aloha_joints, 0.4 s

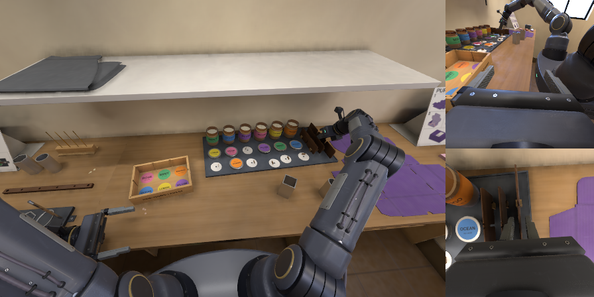R joints 38 50 -5 40 12 55 -49, 613 -617 51, 50 0 -87, 1 -100 0, 24. L joints 28 28 -38 120 40 101 7, 254 257 105, 12 -98 -14, -99 -12 0, 110. Torso joints 421. Base. Head -8 46. Camera 52 -11 635, 68 -9 -73, -13 -99 0
[0.481, 0.482, -0.655, 2.103, 0.697, 1.762, 0.128, 1.00, 0.660, 0.880, -0.093, 0.704, 0.203, 0.956, -0.862, 0.21, 0.421, 0.000, 0.000, 0.000, -0.133, 0.811]

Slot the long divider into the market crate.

[0.481, 0.482, -0.655, 2.103, 0.697, 1.762, 0.128, 1.00, 0.660, 0.880, -0.093, 0.704, 0.203, 0.956, -0.862, 0.00, 0.421, 0.000, 0.000, 0.000, -0.131, 0.811]
